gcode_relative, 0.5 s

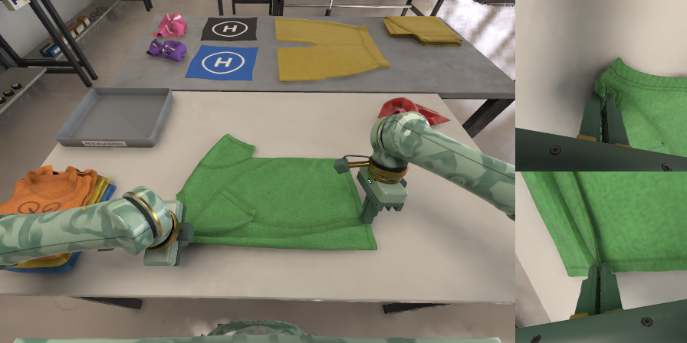R 378 -256 31, -33 0 -94, 94 0 -33, 2. L 327 166 26, 20 1 -98, 98 1 20, 4. Base. Head 0 54. Camera 159 0 515, 59 0 -81, 0 -100 0

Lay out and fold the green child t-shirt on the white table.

T1 G91 G1 X1.3 Y-0.5 Z-1.1 A-0.1 B0.5 C0.0 S0.0
T2 G91 G1 X0.0 Y0.0 Z0.0 A0.0 B0.0 C0.0 S0.9
